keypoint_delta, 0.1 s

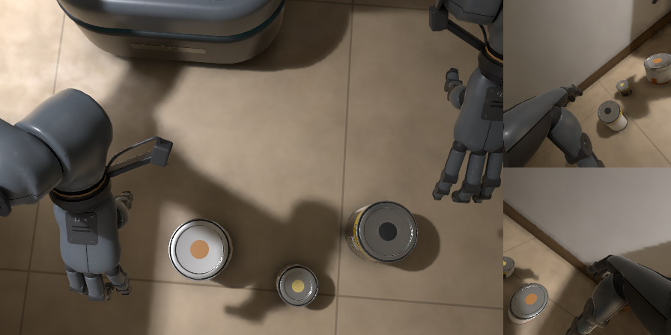R -172 689 2, 0 100 0, -8 0 -100, 96, tips 17 -13 122, 29 106 124, 6 107 125, -18 107 121. L 275 705 149, 0 100 0, 8 0 100, 96, tips 17 37 106, 32 -130 107, 6 -131 107, -21 -131 104. Camera 1023, 0 99 15, 100 0 0

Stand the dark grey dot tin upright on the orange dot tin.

R500514500 L500513500t500500500i500500500m500500500r500500500
